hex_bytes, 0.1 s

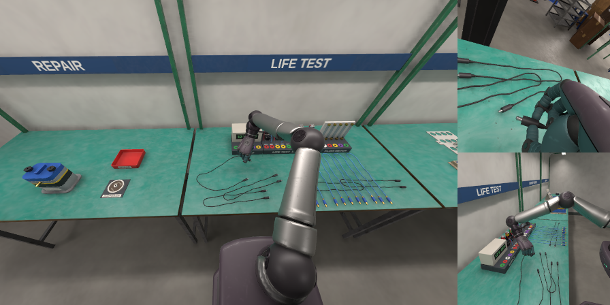R 105 671 551, 3 100 -3, -50 -1 -87, 1, tips 18 36 106, 19 58 107, 6 45 62, -10 43 56, -22 42 51. Base. Camera 786, 0 74 67, 100 0 0

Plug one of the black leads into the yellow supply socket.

80B7D67EF7FF79E8CCFE8800800800800800800800800800800800800800800800800800800
